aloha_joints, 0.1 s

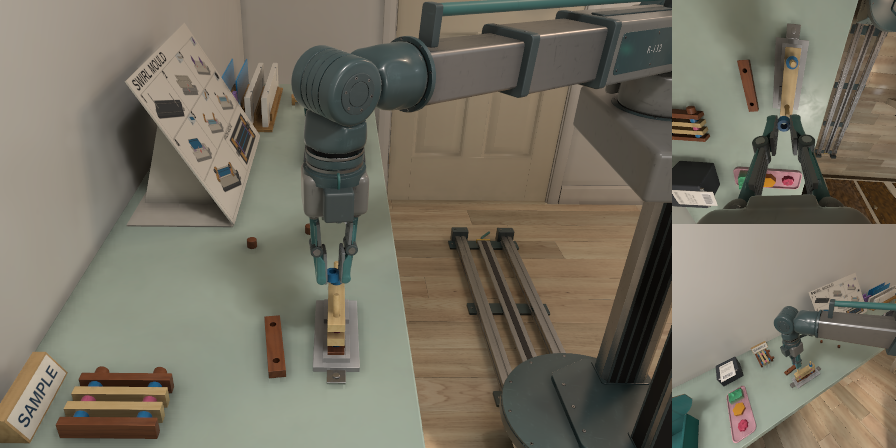R joints -39 94 157 151 0 -94 -59, 650 477 135, 1 0 -100, -99 -13 -1, 15. Torso joints 680. Camera 649 1088 554, 0 -86 -50, -100 0 1
[-0.674, 1.640, 0.157, 0.151, -0.007, -1.636, -1.026, 0.16, 0.680]

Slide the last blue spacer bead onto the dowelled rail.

[-0.680, 1.640, 0.156, 0.151, -0.004, -1.638, -1.019, 0.00, 0.680]
